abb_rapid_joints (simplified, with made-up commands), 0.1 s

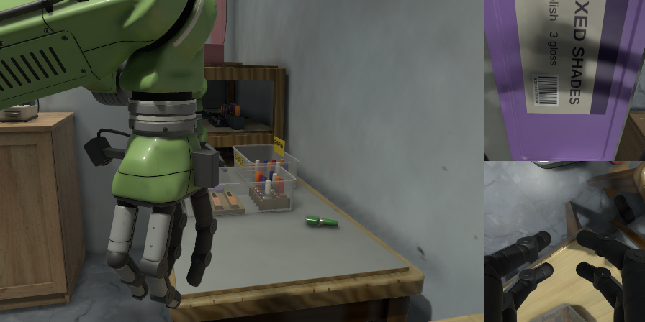R joints -24 -40 86 62 128 137 72, 389 -58 134, -1 0 -100, 17 99 0, 24, tips 18 -20 147, 18 20 147, -18 20 146, -18 -20 146. L joints 82 3 50 40 37 -114 -18, 147 666 37, 0 0 -100, -89 -45 0, 126, tips 18 93 134, 18 -97 132, -18 -94 133, -18 95 133. Torso joints 695. Base. Camera 533 -370 337, -21 95 -23, 97 22 1
T_ROB_R: MoveAbsJ [-24.0,-40.3,86.0,61.7,128.2,137.4,71.7], v10, fine, tool0;
T_ROB_R: g_MoveTo 23.9;
T_ROB_R: Set_thumb [18.4,-20.1,146.8];
T_ROB_R: Set_index [18.4,19.8,146.5];
T_ROB_R: Set_middle [-18.4,20.0,146.3];
T_ROB_R: Set_ring [-18.4,-20.0,146.3];
T_ROB_L: MoveAbsJ [81.9,3.3,49.6,40.1,37.4,-113.8,-17.7], v10, fine, tool0;
T_ROB_L: g_MoveTo 126.1;
T_ROB_L: Set_thumb [18.4,92.7,134.2];
T_ROB_L: Set_index [18.4,-96.8,132.2];
T_ROB_L: Set_middle [-18.4,-94.1,133.5];
T_ROB_L: Set_ring [-18.4,94.8,133.1];
Set_torso [695.2];
Set_base [0.0,0.0,0.0];

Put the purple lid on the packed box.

T_ROB_R: g_MoveTo 24.3;
T_ROB_R: Set_thumb [18.4,-20.2,146.8];
T_ROB_R: Set_index [18.4,20.2,147.0];
T_ROB_R: Set_middle [-18.4,20.3,146.4];
T_ROB_R: Set_ring [-18.4,-20.3,146.4];
T_ROB_L: MoveAbsJ [82.0,3.8,47.5,39.9,36.3,-111.1,-19.6], v100, fine, tool0;
T_ROB_L: Set_thumb [18.4,91.0,135.3];
T_ROB_L: Set_index [18.4,-91.6,135.3];
T_ROB_L: Set_middle [-18.4,-91.2,134.9];
T_ROB_L: Set_ring [-18.4,91.1,135.2];
Set_base [0.1,0.0,0.0];
